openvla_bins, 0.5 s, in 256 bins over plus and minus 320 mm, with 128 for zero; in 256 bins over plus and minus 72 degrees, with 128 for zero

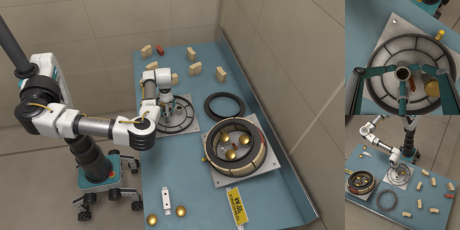R -33 -1 1297, 2 61 79, -15 -78 61, 33, tips 0 -23 199, 20 11 200, -20 12 199. Base. Camera 1086, -4 -62 -78

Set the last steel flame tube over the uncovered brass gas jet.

128 131 132 128 128 128 27 128 128 128 128 128 128 128 128 128 128 128 128
